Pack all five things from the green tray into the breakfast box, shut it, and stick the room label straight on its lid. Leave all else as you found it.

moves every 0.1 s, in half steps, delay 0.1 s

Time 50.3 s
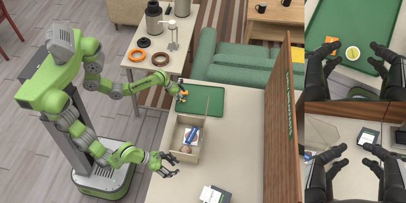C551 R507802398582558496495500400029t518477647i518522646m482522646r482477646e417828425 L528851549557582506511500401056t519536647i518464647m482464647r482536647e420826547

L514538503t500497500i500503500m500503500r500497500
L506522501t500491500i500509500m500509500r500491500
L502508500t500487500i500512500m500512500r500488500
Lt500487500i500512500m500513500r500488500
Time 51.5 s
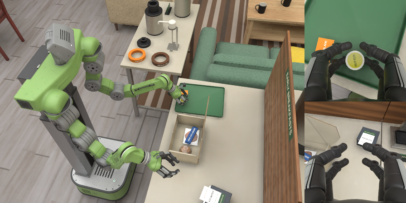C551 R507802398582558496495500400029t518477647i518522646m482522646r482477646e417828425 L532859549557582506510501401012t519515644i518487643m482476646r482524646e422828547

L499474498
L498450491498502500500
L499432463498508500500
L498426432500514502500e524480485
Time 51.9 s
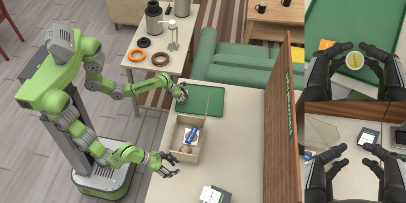C551 R507802398582558496495500400029t518477647i518522646m482522646r482477646e417828425 L532855548557582506510500401010t519514644i518488643m482476646r482524646e422827547

L496426406500516502500e528476476
L494428396500518502500e531474472
L493438389500516502500
L491446385500514502500
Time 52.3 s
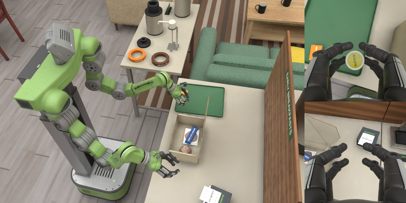C551 R507802398582558496495500400029t518477647i518522646m482522646r482477646e417827425 L531840531557582500500500400010t519514644i518488643m482476646r482524646e427822542

L488458380500512502500
L487470375500510502500
L487492375499514504500
L486512379499518504500
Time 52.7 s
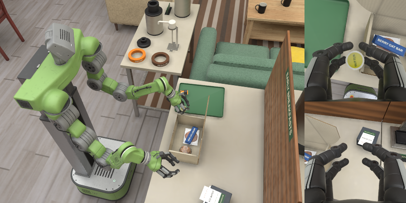C551 R507802398582558496495500400029t518477647i518522646m482522646r482477646e417827425 L529831506555583495491500400010t519514644i518488643m482476646r482524646e432817534

L488536388499522504500
L492556404500522502500
L500574438498516501500
L507584473
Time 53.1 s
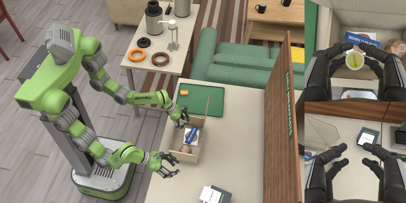C551 R507802398582558496495500400029t518477647i518522646m482522646r482477646e417827425 L527838483552585489478501402010t519514644i518488643m482476646r482524646e434815526

L509570496
L506550501t500501500
L503526503t500505501i500495502m500508498r500493498
L500512502t500514503i500485504m500498500r500503500
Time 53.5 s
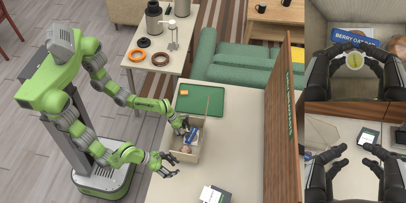C551 R507802398582558496495500400029t518477647i518522646m482522646r482477646e417827425 L529852479551585486475500403010t519514644i518488643m482476646r482524646e433819526

Lt500518503i500479504m500491500r500509501
Lt500515502m500490500r500510501
hold
Lr500504500
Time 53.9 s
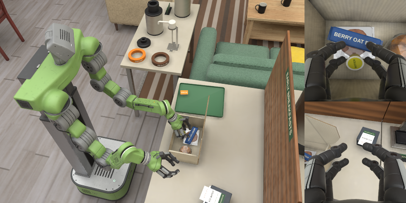C551 R507802398582558496495500400029t518477647i518522646m482522646r482477646e417827425 L529853479551585486475499403044t519531647i518471647m482469646r482531647e433820526

Li500498500m500499500
hold
hold
hold
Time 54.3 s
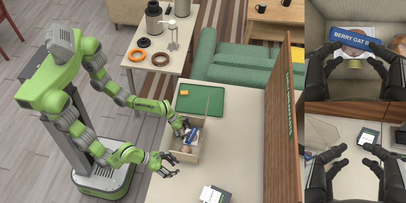C551 R507802398582558496495500400029t518477647i518522646m482522646r482477646e417827425 L529853479551585486475499403051t519534647i518467647m482466646r482534647e433820526

L497474505502500499500e503498497
L493446513e500494498
L487416528500494492500e495492505
L483404547497488487500t500501500i500499500m500499500
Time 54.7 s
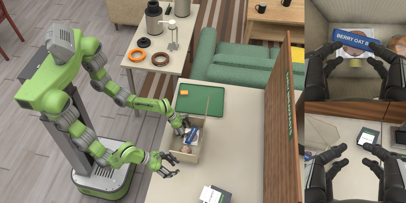C551 R507802398582558496495500400029t518477647i518522646m482522646r482477646e417828425 L528849480552584487475501403051t519534647i518466647m482466646r482535647e433820526

L484414576497486485500
L490434602499486487500
L498460621498488489500
L502478628498492491500i500499500
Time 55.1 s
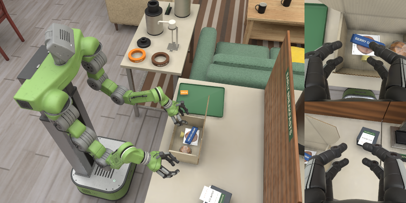C551 R507802398582558496495500400029t518477647i518522646m482522646r482477646e417827425 L526832494561579490483501401053t519535647i518466647m482465646r482535647e428819532

L503492632500492492500
L501496632499494494500
L500506630501494494500
Re500498500 L502516630501494494500e480522534
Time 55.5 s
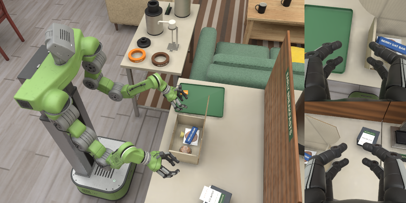C551 R507802398582558496495500400029t518477647i518522646m482522646r482477646e417827425 L527829520566575492488500401053t519535647i518465647m482465646r482535647e422822541

L503532626501494494500
L503538624499494494500
L502548620499494496500
L500550613499494496500
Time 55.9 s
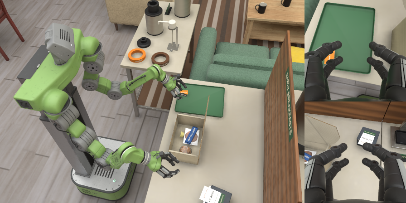C551 R507802398582558496495500400029t518477647i518522646m482522646r482477646e417827425 L528834546569572494491500400053t519535647i518465647m482465646r482535647e417826548

L500544595501496496500
L499532572
L499516539500498498500
L499504512500498498500
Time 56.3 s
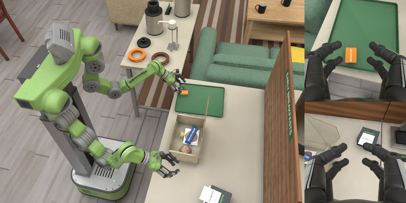C551 R507802398582558496495500400029t518477647i518522646m482522646r482477646e417827425 L528843565570571496494500400053t519535647i518465647m482465646r482535647e415829551

hold
hold
L498498500
hold
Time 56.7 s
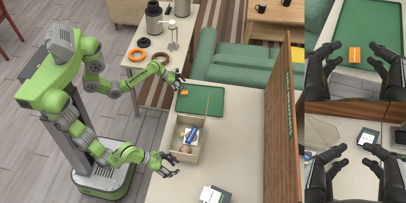C551 R507802398582558496495500400029t518477647i518522646m482522646r482477646e417827425 L528844567571570496494500400053t519535647i518465647m482465646r482535647e415829551

L504510501
L512530501
L520546501
L524554502500502500500
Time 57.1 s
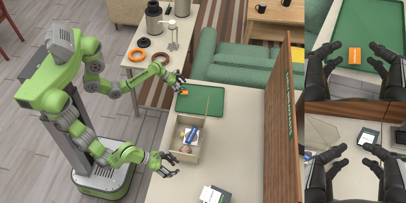C551 R507802398582558496495500400029t518477647i518522646m482522646r482477646e417827425 L530848567571571496494500400053t519535647i518465647m482465646r482535647e415830551

L522552501
L516544502
L510530500t500494500i500506500m500505500r500494500
L504514499t500489500i500511500m500511500r500489500
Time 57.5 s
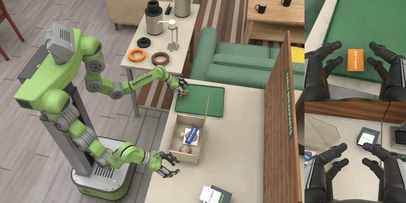C551 R507802398582558496495500400029t518477647i518522646m482522646r482477646e417827425 L535858567571571496494500400053t519535647i518465647m482465646r482535647e417831552

Lt500488500i500512500m500512500r500488500
L500500500t500488500i500513500m500512500r500487500
Lt500489500i500512500m500512500r500488500
Lt500495500i500506500m500499500r500500499
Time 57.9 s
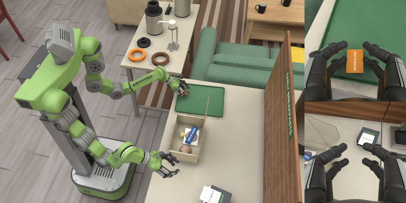C551 R507802398582558496495500400029t518477647i518522646m482522646r482477646e416827425 L535859567571570496494500400026t519520647i518479647m482475647r482524648e418832552

Lt500496500i500506500
Lt500498499i500504498m500508497r500491497
Lt500495497i500509496m500514496r500485496
Lt500493496i500511495m500518495r500481495
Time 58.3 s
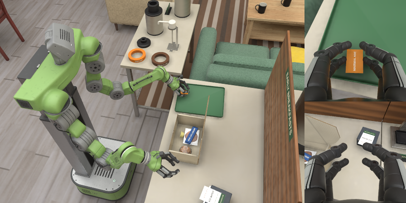C551 R507802398582558496495500400029t518477647i518522646m482522646r482477646e417827425 L535859567571571496494500400013t519515646i518486646m482475647r482523647e418832552

Li500508496m500517495
L498484500t500497499
L497460495
L500446475500502500500i500501500
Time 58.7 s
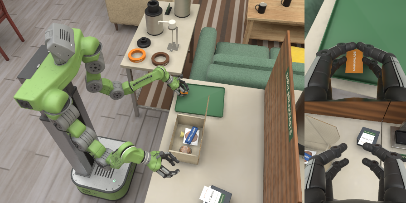C551 R507802398582558496495500400029t518477647i518522646m482522646r482477646e417827425 L535858567571571496494500400000t519509643i518494642m482475647r482522647e418832552

L500452447500506500500
L500456416500508500500
L498452395500510500500
L499446383500510500500e514490477
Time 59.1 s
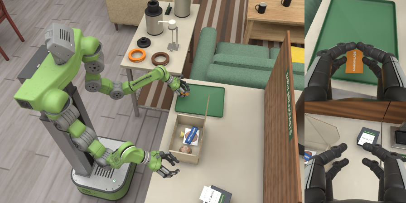C551 R507802398582558496495500400029t518477647i518522646m482522646r482477646e417827425 L535848554570571493490501401000t519509643i518494642m482475647r482522647e419829550

L500444379500510500500e520488476
L500446379498510500500e525486473
L500446381498512500500e529482472
L500450379498512500500
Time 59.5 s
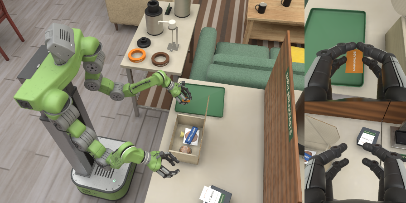C551 R507802398582558496495500400029t518477647i518522646m482522646r482477646e417827425 L536837530570571488483501401000t519509643i518494642m482475647r482522647e422827545

L501458377500510500500
L502476373500508500500
L502494371500508500500
L504516371
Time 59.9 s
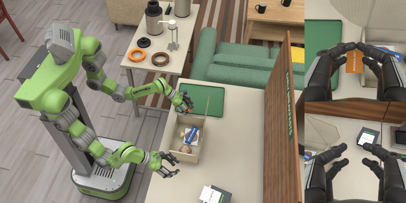C551 R507802398582558496495500400029t518477647i518522646m482522646r482477646e416827425 L536830504569571484477501403000t519509643i518494642m482475647r482522647e428823538

L505532374498504500500
L507548393498504500500
L509566426
L511570462
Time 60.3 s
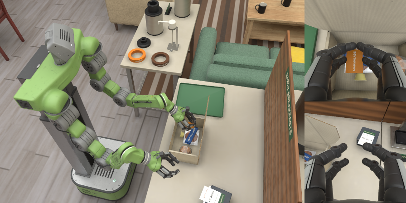C551 R507802398582558496495500400029t518477647i518522646m482522646r482477646e416827425 L537838480568571482474501403000t519509643i518494642m482475647r482522647e432821528

L511562486
L508540500t500502500i500498500m500515496r500485495
L503520503t500510502i500488503m500506498r500495498
L499506504t500520503i500477504m500496499r500506499
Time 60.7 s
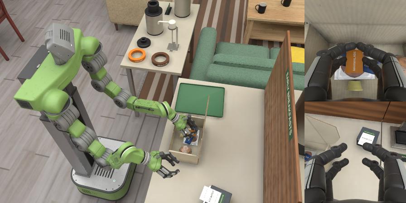C551 R507802398582558496495500400029t518477647i518522646m482522646r482477646e416827425 L540849476568571482474501403000t519510643i518494642m482475647r482522647e433823526

Lt500521503i500476504m500492500r500510500
L500500502m500492500r500511500
Lr500507500
L500498502m500498500r500503500
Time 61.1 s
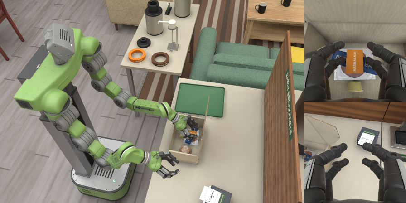C551 R507802398582558496495500400029t518477647i518522646m482522646r482477646e416827425 L540849476568571482474500403046t519532647i518470647m482468646r482532647e433823527

R509490513499492498500 L497482503
R530474530495474497500 L492456506i500499500r500499500
R552458547491454494500t500501500i500499500m500499500r500501500 L487436521499498498500t500495500i500505500m500505500r500495500
R569448557487436493500t500510497i500486496m500486496r500514496 L481434545497498495500
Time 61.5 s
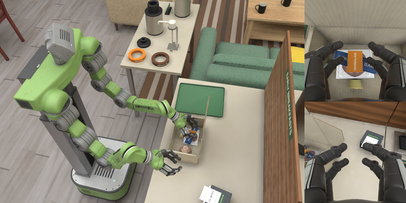C551 R511799402582556504507498400029t518477647i518522646m482522646r482477646e418826424 L539844477569570482474500403048t519532647i518468647m482467646r482533647e433823527

R574448561486424490500t500502500i500499500m500499500r500501500 L476440574t500495500i500505500m500505500r500495500
R570450558484420490500t500508497i500488496m500488496r500512496 L471448596499500496500t500495500i500505500m500505500r500495500e470512540
R570452558486420489500t500497501i500505502m500505502r500495502 L470466600499500494500t500498500i500502500m500501500r500498500e461520544
R574452561486422489500t500498501 L473496588498500491500t500495498i500507498m500507498r500493498e453526540
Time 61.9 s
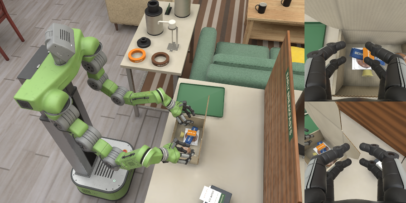C551 R526789414574554540555486418015t518484645i518514644m482514644r482486644e431812418 L534832492571567481475500403035t519526647i518474647m482473646r482527647e428823533

R571454564488436491500 L482510559498500493500t500499500i500501500m500502500r500498500e460520530
R561460562491458494500r500497501 L491510529499500496500t500497499i500504499m500503499r500496499e480512514
R542470547497480497500 L498502510t500495499i500507498m500506498r500493498e496502501
R519486525 Lt500501501i500499501m500500501r500501501e500500498
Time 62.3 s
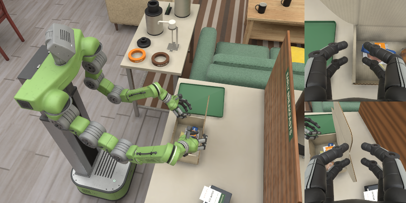C551 R540780427556555563582478447024t518480646i518520646m482520646r482480646e446787417 L532833502574564480474500403027t519522646i518479645m482478645r482522645e420827539

Lt500502501i500497501r500502501
L496498499
R498498500
hold
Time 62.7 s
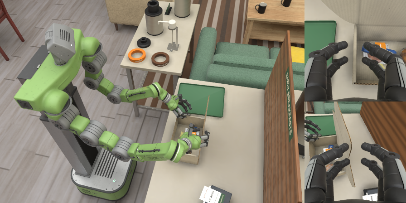C551 R541780428556554563582478447024t518480646i518520646m482520646r482480646e447787417 L531833502574564480474500403031t519524647i518477646m482477647r482523646e420827539

hold
hold
R503514523 L509526498
R508530545t500502500i500498500m500498500r500502500 L519552496t500497500i500502500m500503500r500498500
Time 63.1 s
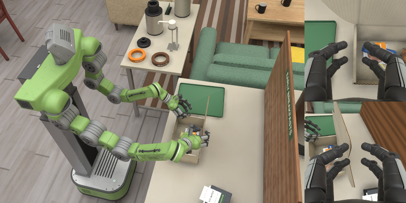C551 R541780428556554563582478447024t518480646i518520646m482520646r482480646e447787417 L532833502574564480474500403031t519524647i518476646m482477647r482523646e420827539

R511540556500498500500t500504500i500495500m500495500r500505500 L524566493t500492500i500508500m500509500r500492500
R512536552t500504500 L524558495500500500500t500495500i500505500m500505500r500496500
R506524534t500504500i500495500m500495500r500505500 L513538497t500495500i500505500m500506500r500495500
R500508516t500504500i500495500m500495500r500505500 L504514499t500495500i500505500m500506500r500495500
